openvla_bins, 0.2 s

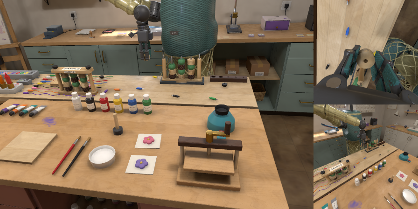R -64 -289 1376, 7 86 51, 19 -51 84, 39. Base. Camera 1467, -7 -86 -51

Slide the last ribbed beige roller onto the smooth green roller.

159 114 116 128 127 128 66 128 128 128
